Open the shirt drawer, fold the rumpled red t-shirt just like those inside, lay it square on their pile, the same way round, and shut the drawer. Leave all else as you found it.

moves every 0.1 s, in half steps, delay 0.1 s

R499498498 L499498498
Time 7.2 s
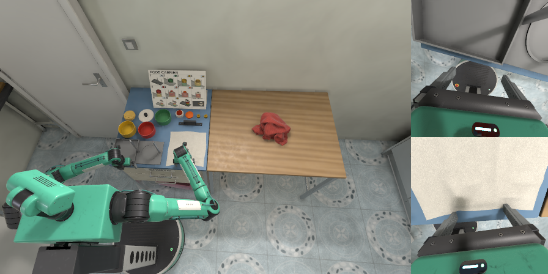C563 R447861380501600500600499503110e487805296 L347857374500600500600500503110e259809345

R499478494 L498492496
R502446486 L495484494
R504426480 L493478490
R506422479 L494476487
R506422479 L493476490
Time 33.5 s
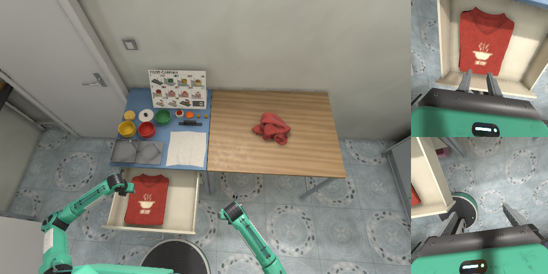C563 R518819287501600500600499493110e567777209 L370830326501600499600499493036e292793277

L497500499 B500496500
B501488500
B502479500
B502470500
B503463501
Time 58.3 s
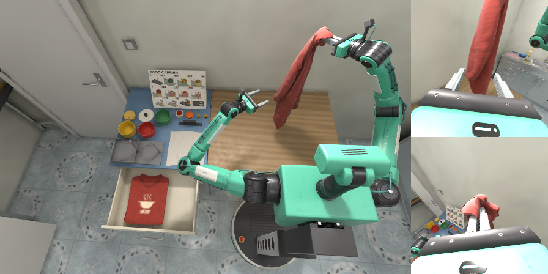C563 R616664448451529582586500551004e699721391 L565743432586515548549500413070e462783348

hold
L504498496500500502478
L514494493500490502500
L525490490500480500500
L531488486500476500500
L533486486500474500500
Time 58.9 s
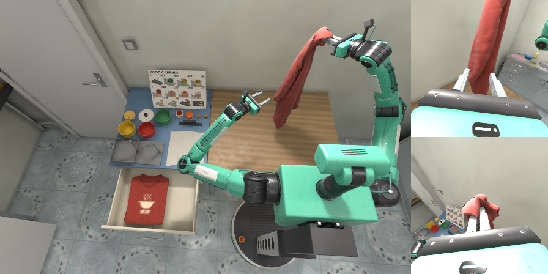C563 R616664448451529582586500551004e699721391 L569742431581515556557500418048e462782349

L533486486502474500500
L533488486502474500500
L533486486500472502500
L531486486500472502500
L531486486500474500500
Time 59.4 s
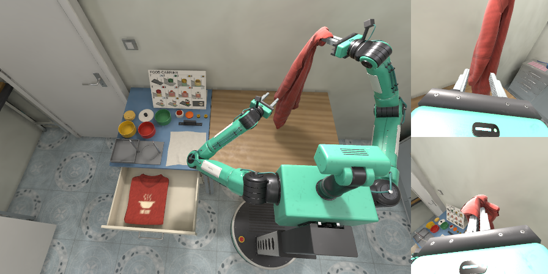C563 R616664448451529582586500551004e699721391 L577739428565515575576501434048e474789359

L531486486500474500500
L530488492500472500500
L528490504500474500500
L529492508500474500500
L527492510502474502500
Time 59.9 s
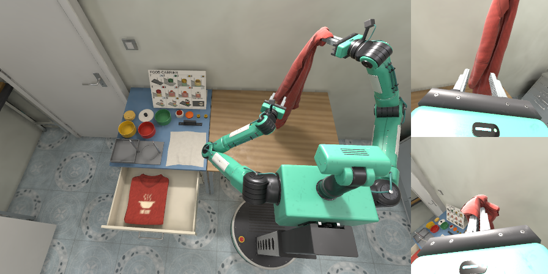C563 R616664448451529582586500551004e699721391 L585736427544515588589500455048e494794373

L527492510502474502500
L527492508500474500500
L528492506500472500500
L526492506500474500500
L518494503500482500500
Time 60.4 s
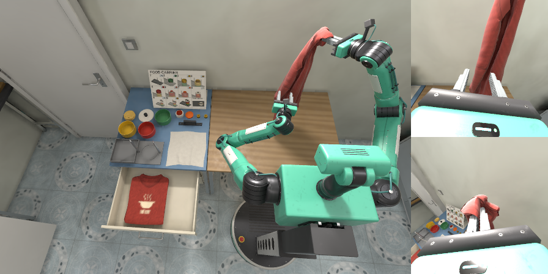C563 R616664448451529582586500551004e699721391 L592735430521515597598501479048e515793384

hold
hold
hold
L498498498
hold
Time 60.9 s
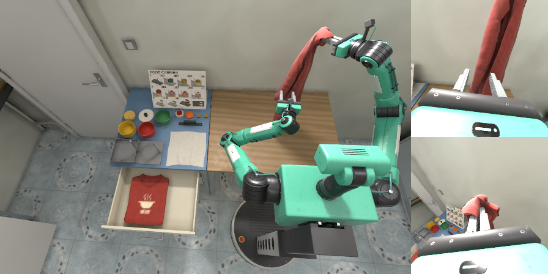C563 R616664448451529582586500551004e699721391 L593734431516515598599501484048e521792387

hold
hold
hold
L496498496
hold
hold
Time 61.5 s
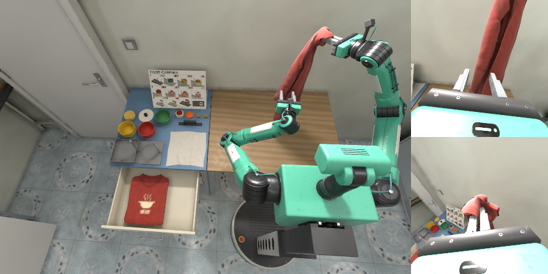C563 R616664448451529582586500551004e699721391 L593734431516515598599501484048e521792387

hold
hold
L507502508
L513506519
L516508525
L516508523e498500500
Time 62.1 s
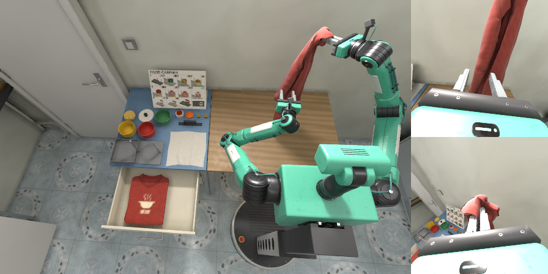C563 R616664448451529582586500551004e699721391 L595735433516515598599501484048e521792387

L509506521
L504502524
L502502524
L502502524
L501502522
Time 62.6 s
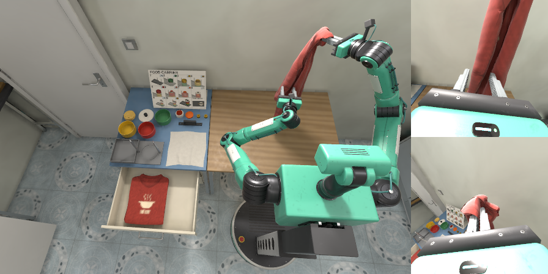C563 R616664448451529582586500551004e699721391 L597737441516515598599501484048e521792387

L504502524
L504502524
L501502522
L501500510
hold
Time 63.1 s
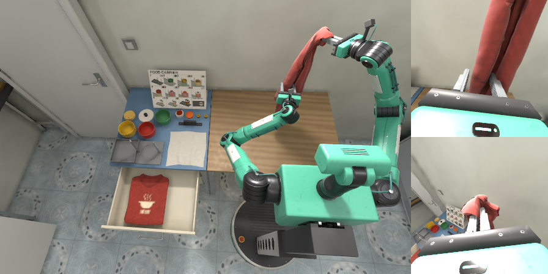C563 R617664448451529582586500551004e699721391 L598738448516515598599501484048e521792387

hold
hold
L500498498
hold
L500498500500500500460
L502498504500500500460
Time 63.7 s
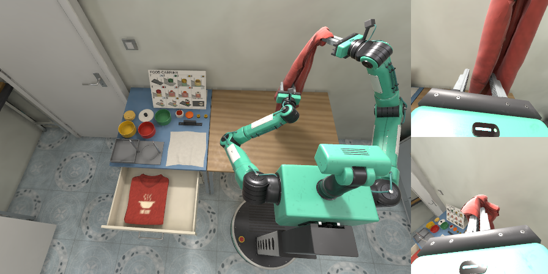C563 R616664448451529582586500551004e699721391 L598738449516515598599501484047e521792387

L504498506500500500462
hold
hold
hold
hold
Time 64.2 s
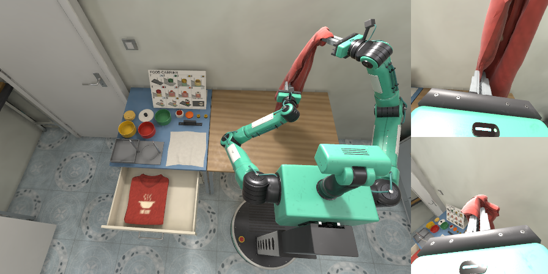C563 R617664448451529582586500551004e699721391 L599738450516515598599501484003e521791387

hold
hold
hold
hold
hold
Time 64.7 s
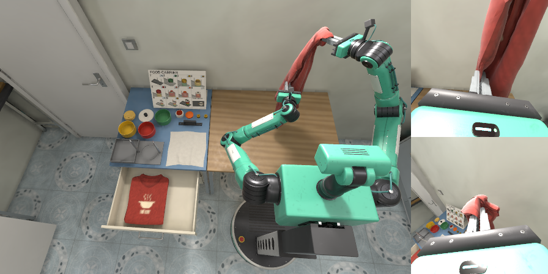C563 R616664448451529582586500551004e699721391 L599738450516515598599501484003e521791387

hold
hold
hold
hold
R508500495503498492500 L492482497501504510500
R518504493505498482500 L484468495501506520500e473460520
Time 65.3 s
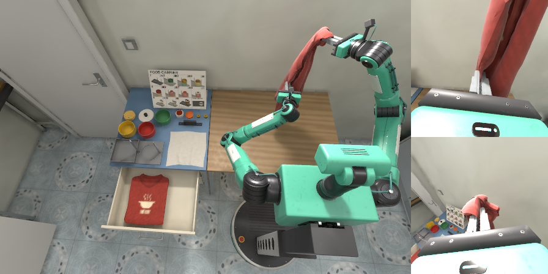C563 R617664448451530582586499552004e699721391 L599738450516515598599502484003e521791387

R522506493505498478500 L482460495500508524500
R520506493504496476500 L484460495500508526500
R520504493504496476500 L482460495500508526500
R522504493505498478500 L482462495502508524500
R522506493507498478500 L482462495502508524500
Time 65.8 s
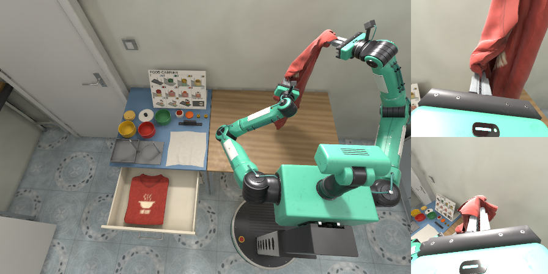C563 R622666447456536582582479553004e704718389 L594728449519519596594524477003e514780392

R522506493506496476500 L482462495500508526500
R522504493504496476500 L482462495500508526500
R522504493504498476500 L482460495500508524500
R522504493505498478500 L480460495500508524500
R522504493507498478500 L482462495500508524500
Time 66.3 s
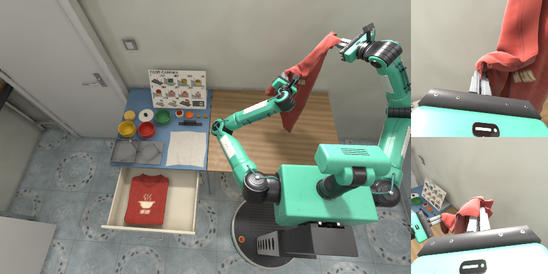C563 R628668446462541583573459554004e708715386 L589718449521524595584545470003e508767396

R522504495506498476500 L482462495502508526500
R522504495504498476500 L482462495502508526500
R522504493505496478500 L482462495500506524500
R522504493505496478500 L480462495500506524500
R522504493504498476500 L482462495502508524500e476454498
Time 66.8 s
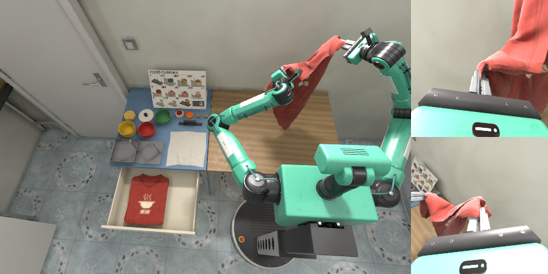C563 R634670445469545584561441553004e712713384 L584709448521529593569564465003e503755397

R522504493506498476500 L482462495502508524500
R522504493507498478500 L480462495500508526500
R522504493505498478500 L482462495500508526500
R522504495505496478500 L482462495502508524500
R522504495504496476500 L482462495502508524500
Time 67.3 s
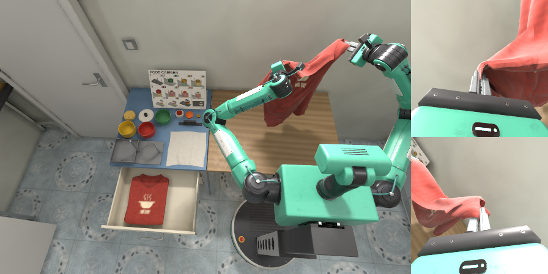C563 R640672444478547586545427551004e716711381 L579699448521533592549578461003e498742397

R522504493506498476500 L482462495500508524500
R522502493507498478500 L480462495500508526500
R524504492505498478500 L480462495502508526500
R522504493504498476500 L482462495502506524500
R522502493504496476500 L482462495500506524500
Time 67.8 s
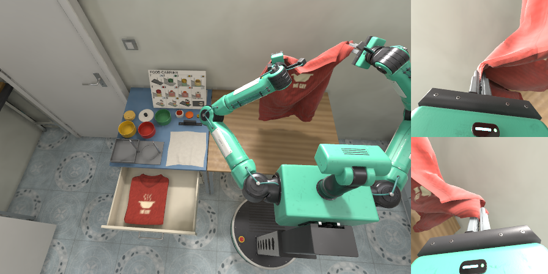C563 R646674443486547587527417549004e720710378 L573689448519538591526587458003e495732395

R522502495505496478500 L480460495500508526500
R522504495507498478500 L482462493502508524500
R522504493506498476500 L482462493502508524500
R524502492504498476500 L480462495502508526500
R522502493505498478500 L480464495500508524500
